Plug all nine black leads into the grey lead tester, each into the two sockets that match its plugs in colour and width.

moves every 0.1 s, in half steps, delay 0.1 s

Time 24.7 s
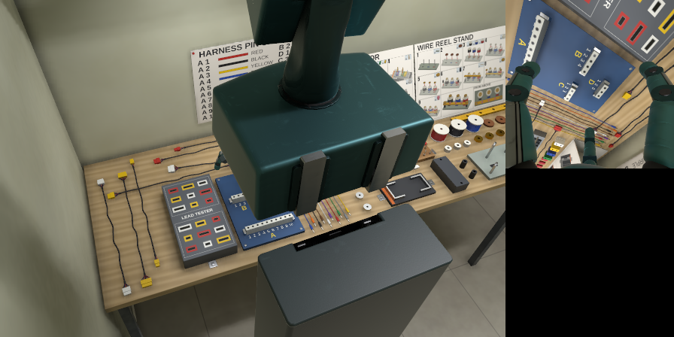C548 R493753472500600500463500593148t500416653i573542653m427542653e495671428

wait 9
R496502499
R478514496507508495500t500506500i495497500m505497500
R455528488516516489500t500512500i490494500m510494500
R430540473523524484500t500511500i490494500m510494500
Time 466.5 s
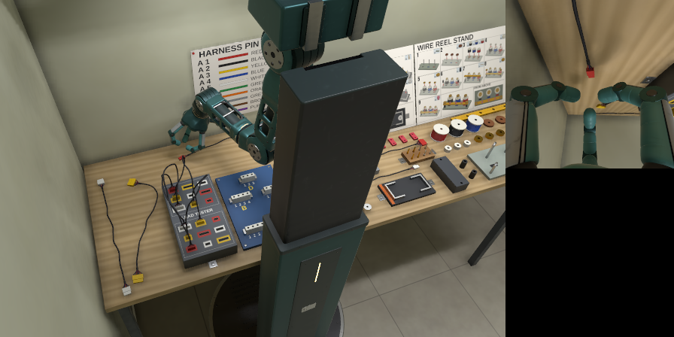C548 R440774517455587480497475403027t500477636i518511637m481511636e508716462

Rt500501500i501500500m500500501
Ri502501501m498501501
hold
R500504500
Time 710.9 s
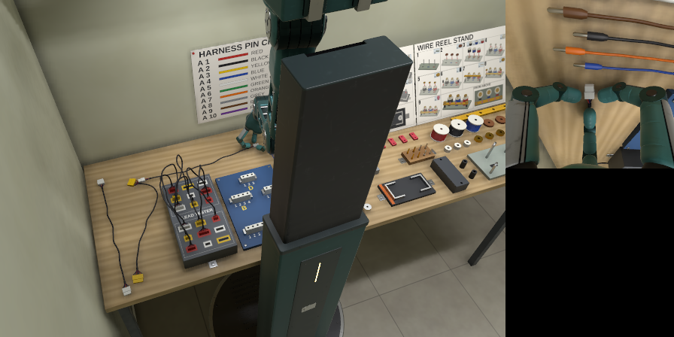C548 R500787530484598493493491401026t500478636i518511637m482511636e516703457

R500466498
R497464495496502499500
R488488479483512495500
R480514464470522488500
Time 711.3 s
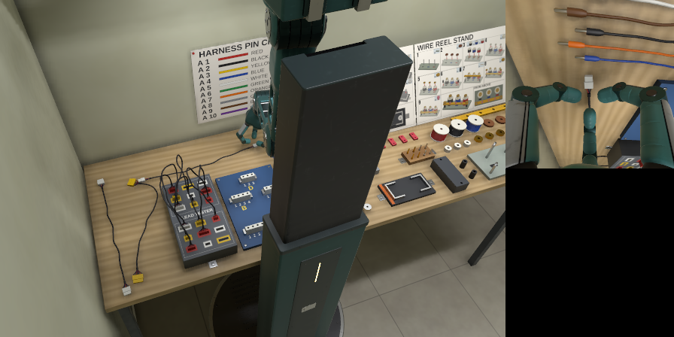C548 R500781530484598492492491401026t500478636i518511637m482511636e517703454

R481520460469532480500
R484516465474540473500
R490508476483544468500
R495500485492544466500
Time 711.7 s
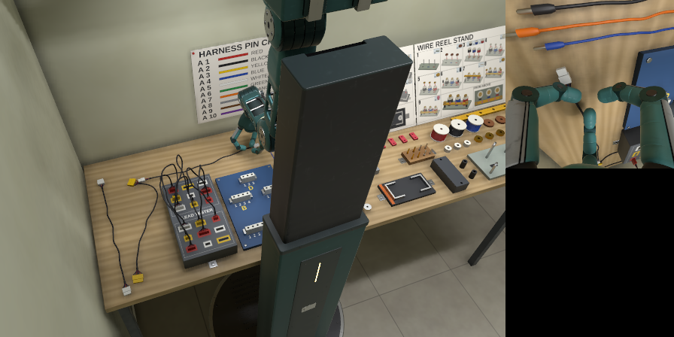C548 R497784521494596474467473409026t500478636i518511637m482511636e514703460

R497494493505544464500
R497488504513542462500
R497482514521538463500
R496476520529534465500
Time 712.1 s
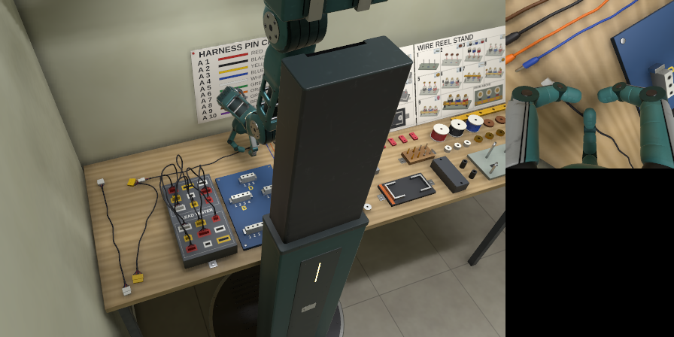C548 R497783519511596475434488426026t500478636i518511637m482511636e508701467

R496472522536532468500
R495466526540528471500
R493460529544524473500
R490456531545520476500
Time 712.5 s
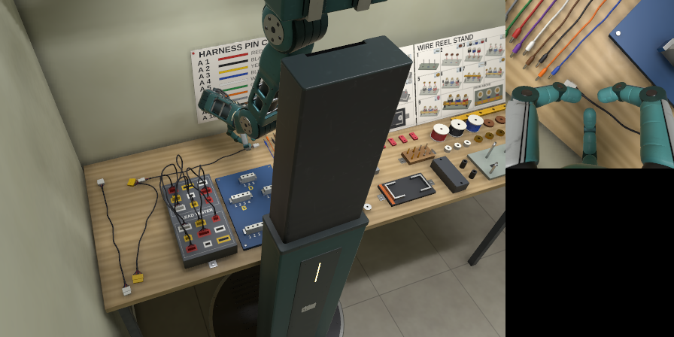C548 R496777525531595495419523446026t500478636i518511637m482511636e501700470

R489462526538514481500
R490472519529508487500
R496484509516504493500
hold
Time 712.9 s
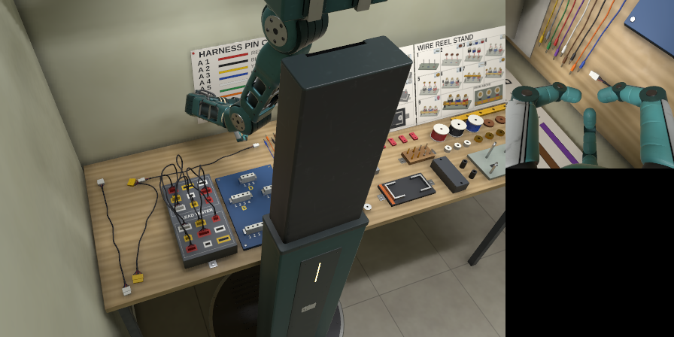C548 R495768531545588518420548465026t500478636i518511637m482511636e496698472

R500500500
hold
R500502500
R500510500e502512498
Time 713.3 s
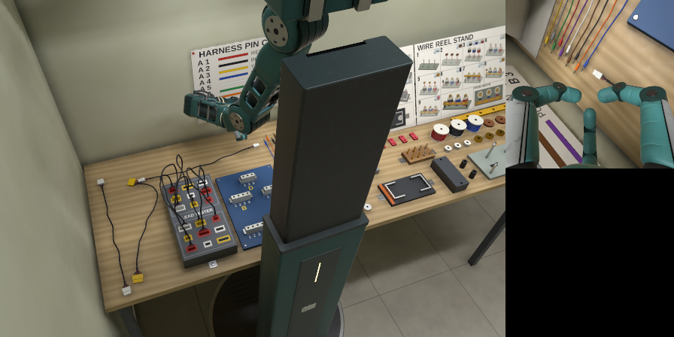C548 R495768531546587519420550467026t500478636i518511637m482511636e495698472

R500526500e502528498
R500538500e500540498
R500538500e500538498
R500526500e500528498
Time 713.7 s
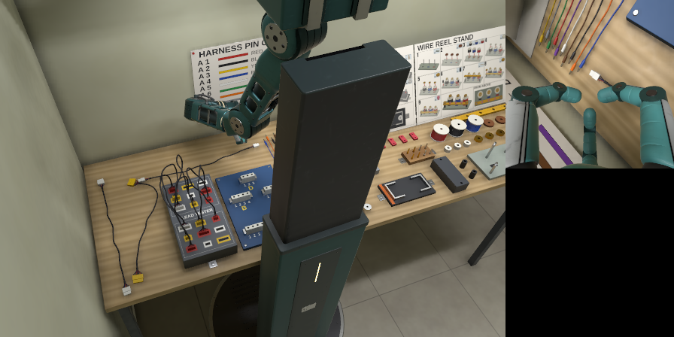C548 R495773531546587519420550467026t500478636i518511637m482511636e495703472

R500512500e500512498
R500502500
hold
hold
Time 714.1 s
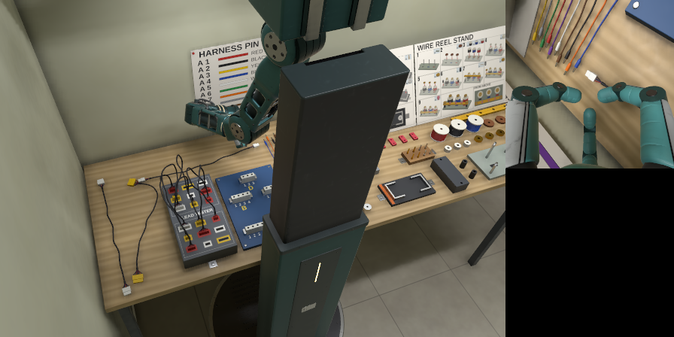C548 R495776531546587519420550467026t500478636i518511637m482511636e496707472

hold
R522524500500496498500
R543546500502492498500
R545548500502492498500
R532538502
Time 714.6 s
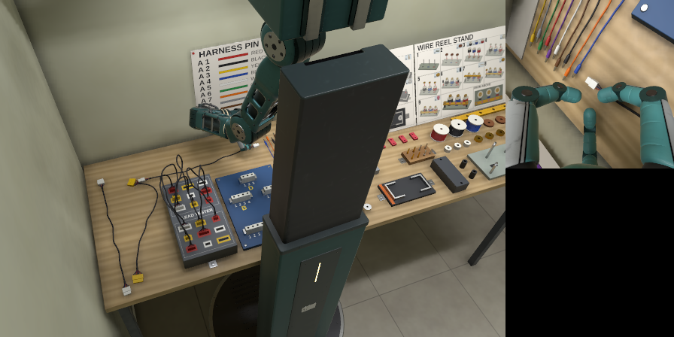C548 R499781532546586521421551465026t500478636i518511637m482511636e497707472

R516524503500498500500
R504514501
R498508500
R498504500
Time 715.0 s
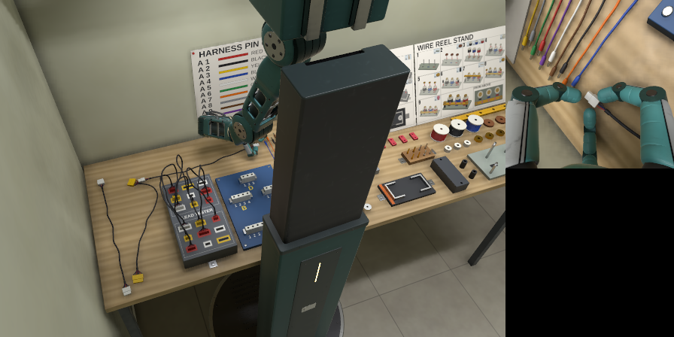C548 R504787532546586522422551463026t500478636i518511637m482511636e498707473

R500504500
R500504500
Ri501501500
hold
Rt500503501i498499501m502499501
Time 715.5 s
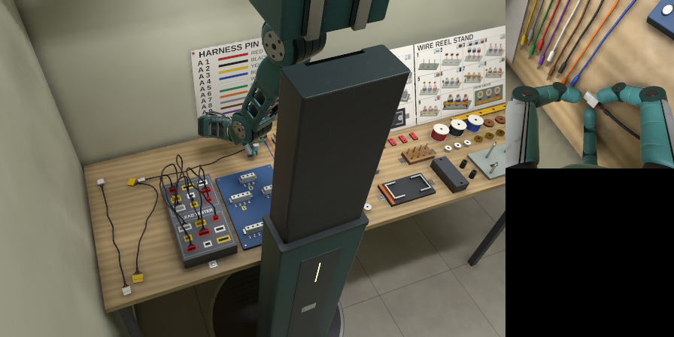C548 R504787532546586522422551463026t500478636i518510636m482511636e497707473

Rt500509500i493496501m507496501
Rt500501499i499499499m501499499
Rt500506496i492496495m508495495
Rt500510493i487492489m514492489
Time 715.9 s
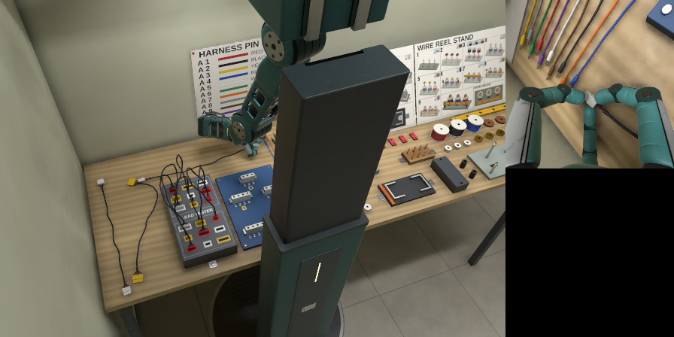C548 R503788532546586522422551463017t500483636i514508635m485508636e497707473

Rt500514491i482490486m518490486
Rt500509495
Rt500503499
hold
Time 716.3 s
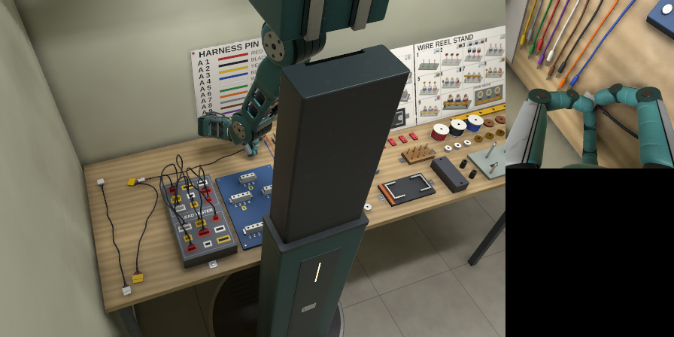C548 R503787532546586522422551463008t500496629i514508635m486508636e497707473

Rt500499501
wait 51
R500496500e498492502
R500482500e498478502
R500466500e498464502
R500460500e498458502
R500468500e498466502
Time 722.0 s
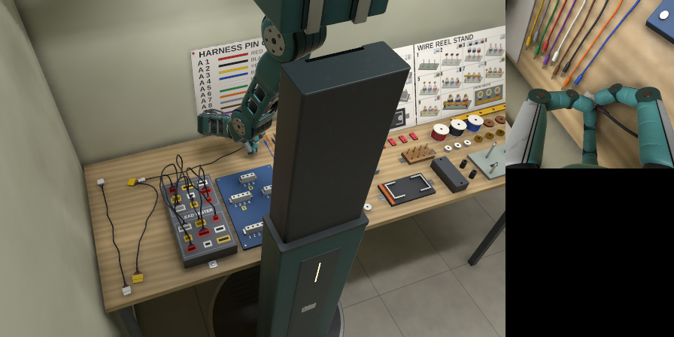C548 R503784532546586522422551463008t500496629i514508635m486508636e497702473

R500484500e498482502
hold
hold
R500498500
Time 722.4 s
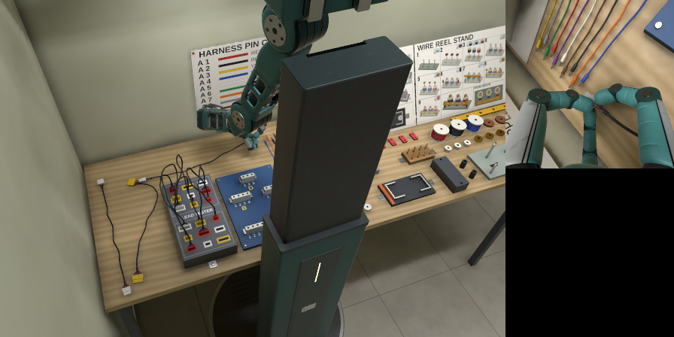C548 R503779532546586522422551463008t500496629i514508635m486508636e497698474

hold
hold
hold
hold
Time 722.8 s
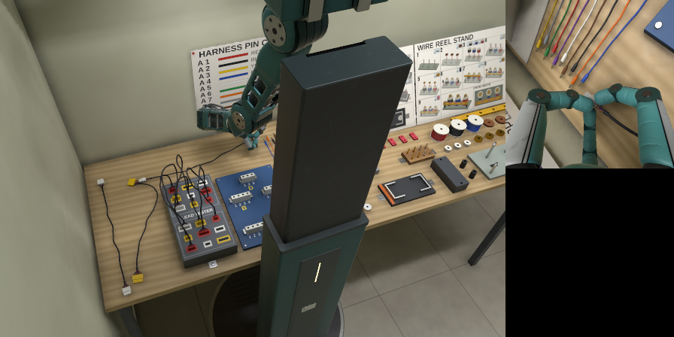C548 R503779532546586522422551463008t500496629i514508635m486508636e497698473

hold
hold
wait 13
R515486509498502502500
R532468516495506503500
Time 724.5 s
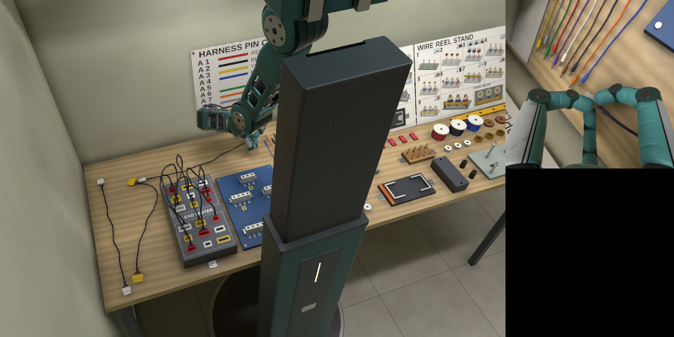C548 R503779532546586522422551463008t500496629i514508635m486508636e497698473

R553450522495510507500
R567434524496510511500
R578424518495510515500
R576426506495510517500
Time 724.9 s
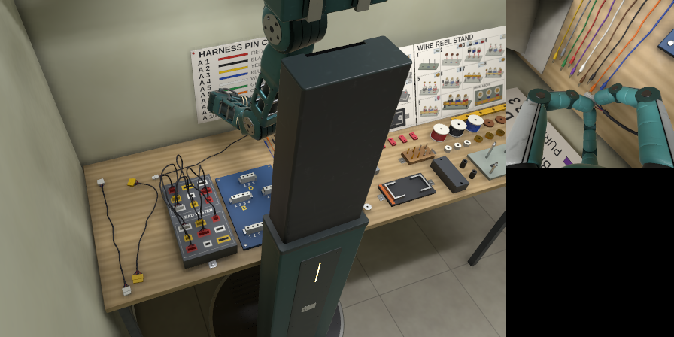C548 R513769536542589516417545466008t500496629i514508635m485508636e506701468

R540446473491508525500
R492470442488506534500m518489485
R447492433487504536500
R417508442487502536500
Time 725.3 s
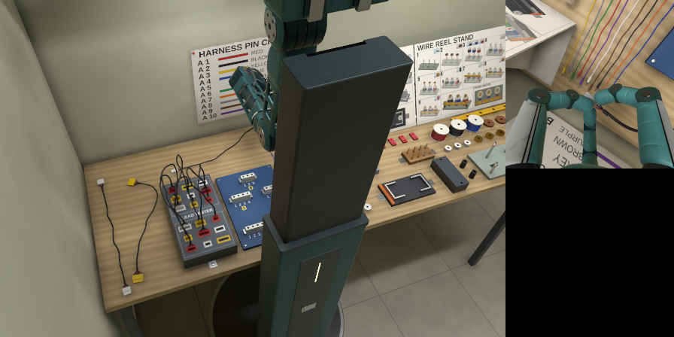C548 R521757530524597507408525469008t500496629i514508635m485508636e514703459

R403516450487506536500
R401518453490510535500
R402518449494516533500
R407516442496524534500
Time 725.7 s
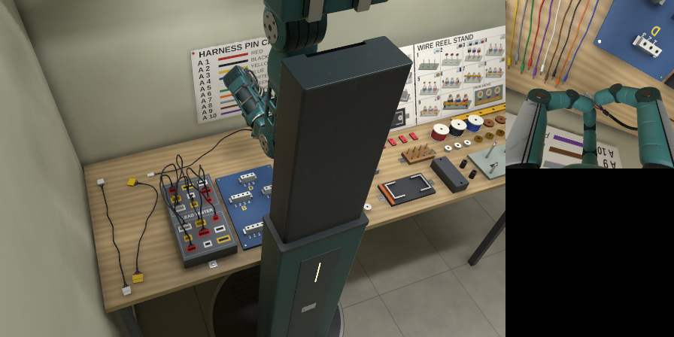C548 R501760518498600499404498472008t500496629i514508635m485508636e515703455

R417518432499530530500
R429520422501534527500
R443520420504534521500
R457520425507534516500
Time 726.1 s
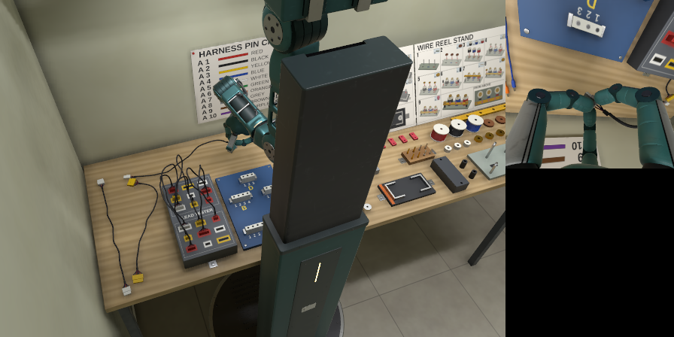C548 R483764504476597502403476492008t500496629i514508635m485508636e518704448

R468520429508532510500
R477518435509530506500
R485518438509528504500
R489516439509528504500
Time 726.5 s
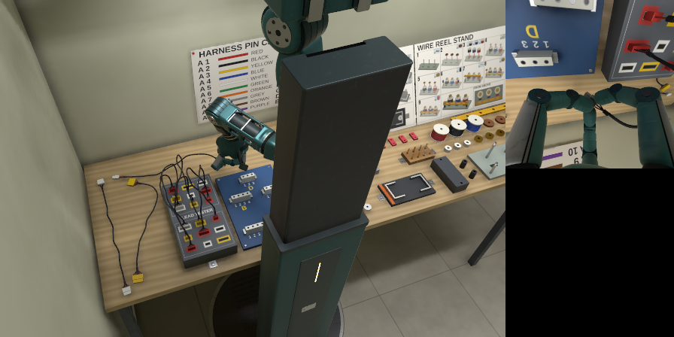C548 R475767489471594515406469513008t500496629i514508635m485508636e527703443

R497510438509528504500
R503506438508528503500
R514500437503528505500
R524494435501532506500
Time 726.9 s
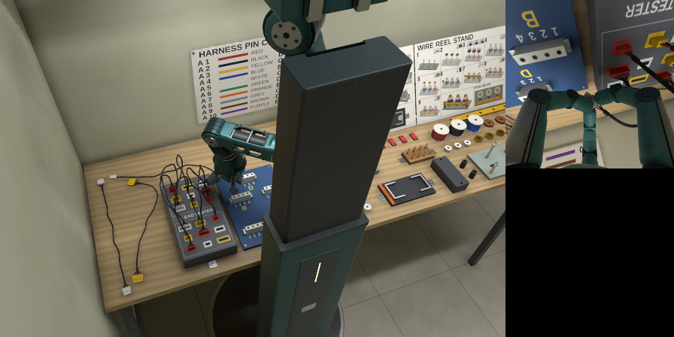C548 R474769476473592528411465530008t500496629i514508635m485508636e536701444

R532490435497536508500t500503499i480488485m521488484
R537490434492538509500
R537492432486540508500t500502500
R536492427482540507500t500500501m520488483
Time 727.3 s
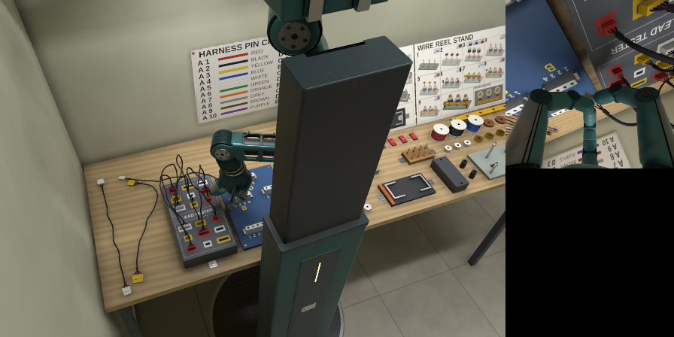C548 R480767461476591533424462552007t500498628i514508637m486508637e546699449

R531494422481540503500t500499502i482490485m519489485
R523498417480540498500t500498502i483490487m517490486
R511500408478538496500t500497502i485491488m516491488
R495502404481536494500t500497502i486492490m515491489
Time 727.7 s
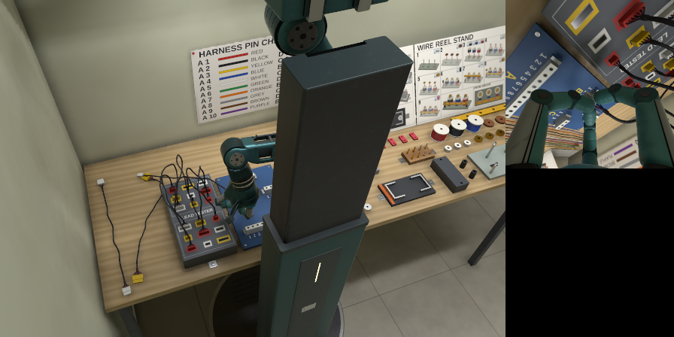C548 R487766445483595527444468576007t500497630i514508637m486508637e550697459

R469506405489530496500m514492489
R441512412500526500500
R420526439519520510500i486492489
R410536469532512516500t500500499m515491489
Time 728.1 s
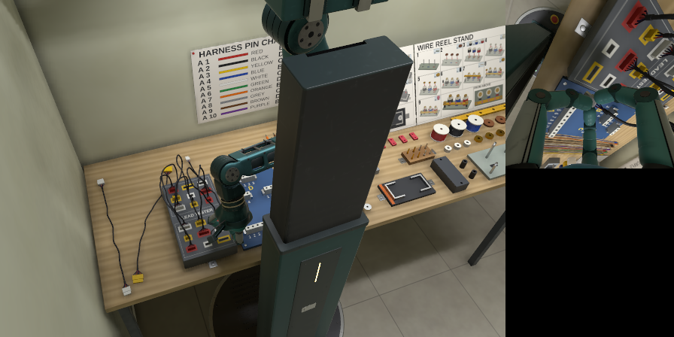C548 R481767425490597524462475589009t500495631i514508637m486508637e535701462

R432530494532506514500
R464520508523502508500m515491488
R486510510511500504500t500502499i483490487m517490487
Rt500503499m518490486
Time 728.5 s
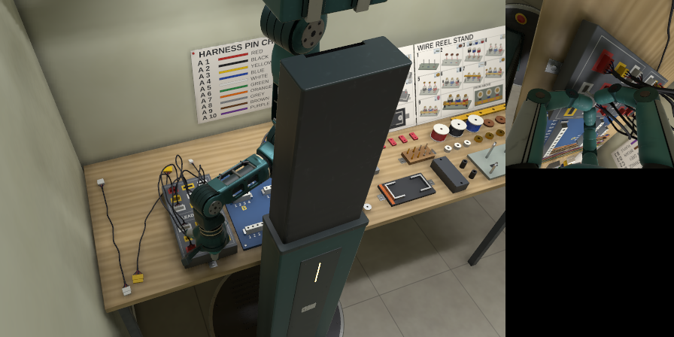C548 R466773422485588545471453583009t500495631i514508637m486508638e520704453

Ri482490486
hold
Rt500500501i483490488m517490487
Rt500499502i484491489m516491489
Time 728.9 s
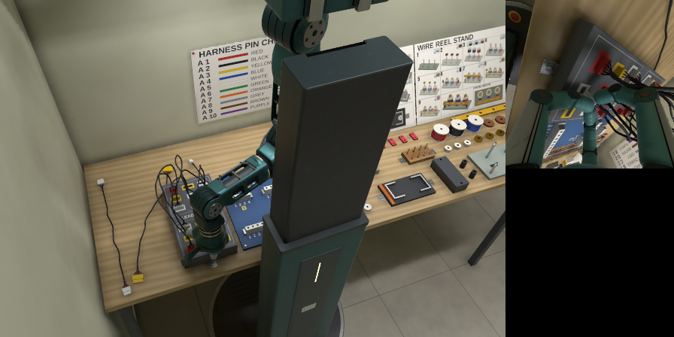C548 R466774423484587546471451582007t500498630i514508637m486508638e520704453

Ri485491489
R502500500t500492506i495497498m506497498
Rm507496497
Ri493496497
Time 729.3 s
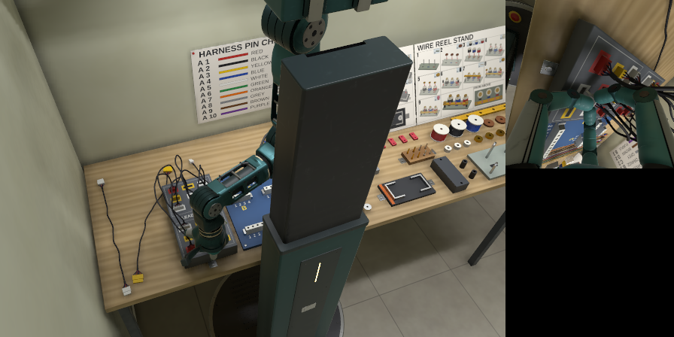C548 R466774423484587546471451583008t500495633i514508638m486508639e520704453

Rm508495496
Ri491495495m509495495
Ri491495494m509495494
Ri490494493m510494493
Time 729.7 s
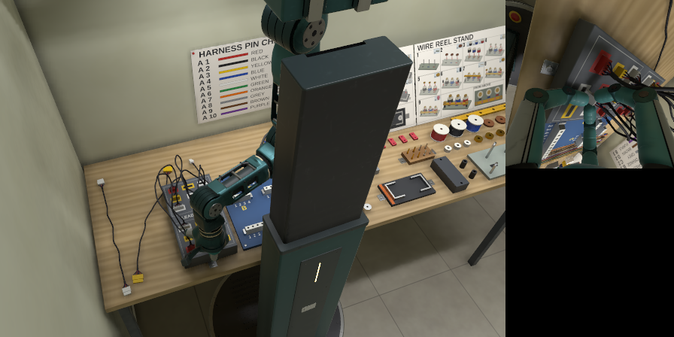C548 R466774423484587546471451582012t500489636i514508640m487508640e520704453

Ri489494492m511494492
R500502498502498498500i488493492m511494491
R501506494505496495500i488493491m512493491
R501508492i487492490m512493490
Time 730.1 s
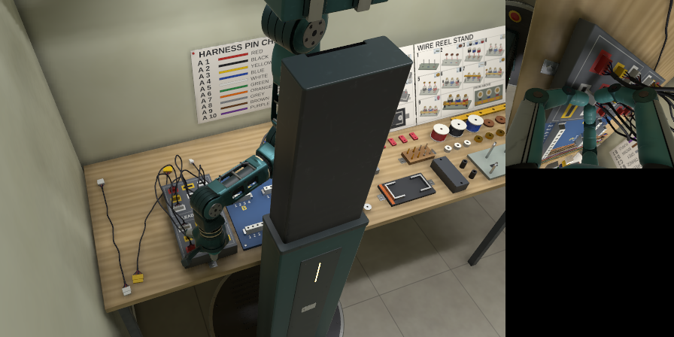C548 R466774423484587546471451582012t500489637i514508640m487508640e520704452

R501508494i486492489m513492489
R503506496494500497500i485492489m514492488
R503504494489500494500i485491488
R503504494485500493500i484491487m515491487
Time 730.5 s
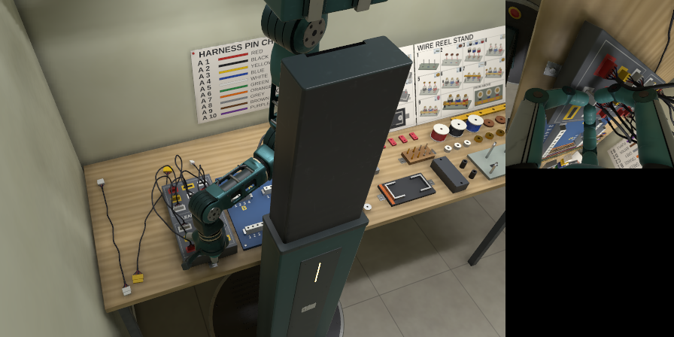C548 R466775422485587546469451582012t500489636i514508639m486508639e519704451

R503502496483502493500i483490487
R503502496483502493500i483490486m516491486
R503502496485500493500i482490485m517490485
R502504498491500494500i481489485
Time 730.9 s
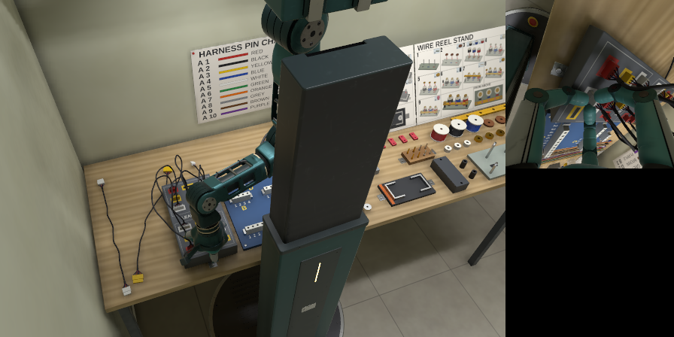C548 R466775421489593536467463587012t500489637i514508639m486508639e520704452

R502504498496500497500i481489484m518490484
Ri480489483m519489484
Ri480488483m519489483
Ri479488482m520488482
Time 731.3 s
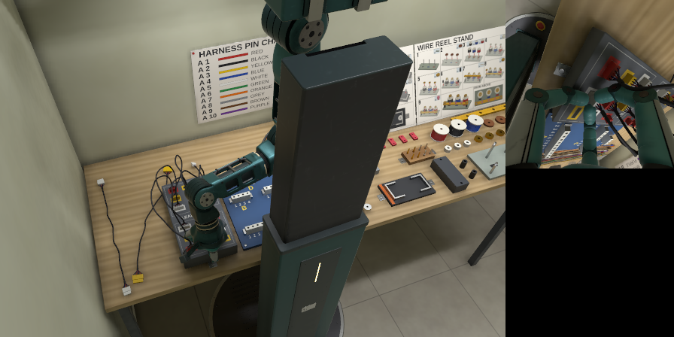C548 R467775420491594532467467588012t500489637i514508639m486508639e521704453

Ri478487481
R502504498498500502500i478487480m521488481
R503504496497500504500i477487479m522487480
R503504494495500503500
R503506492i476486478m523487479
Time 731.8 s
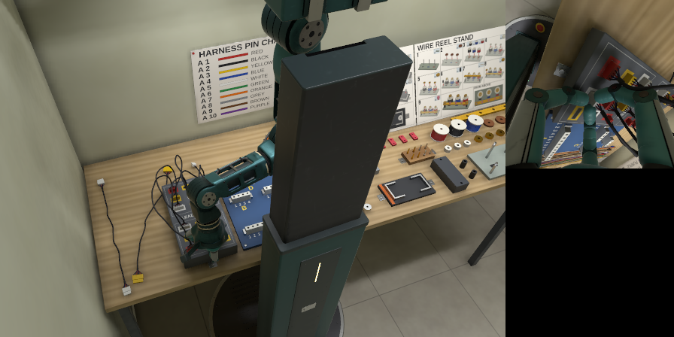C548 R467775420489594531467467589012t500489637i514508639m486508639e522703453

R501506494496500497500i476486477m523487478
R501506494494500497500i475486476m524486477
hold
Ri474485475m525486476
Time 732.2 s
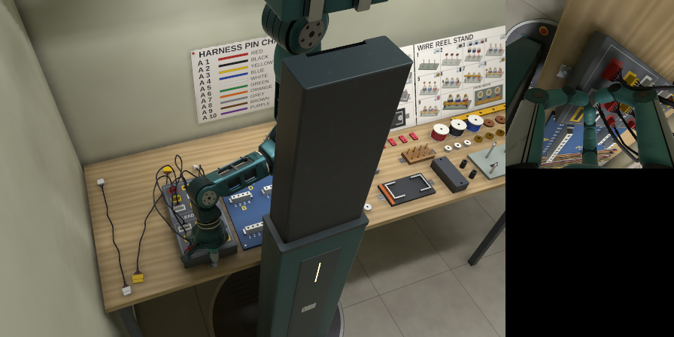C548 R467775419489595528467470590012t500489637i514508639m486508638e522703454

Ri474485474
Rm526485475
hold
R500506500i474485473m526485474
R500508502498500500500
R500510502496500499500
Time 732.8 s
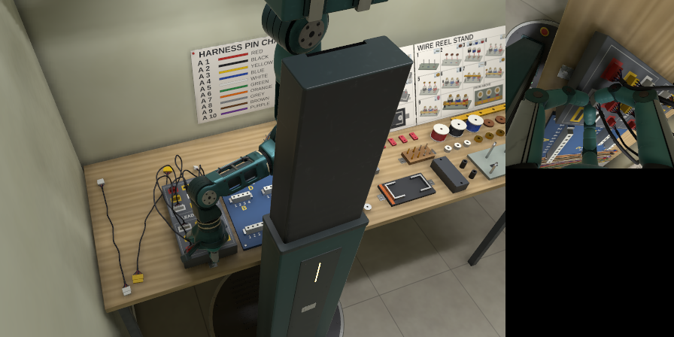C548 R467775419489596527467471590012t500489637i514508639m486508638e523703454

R500512500494500497500i474485472
R500516500
R500516502496500497500m526485474
R500516502m526485474
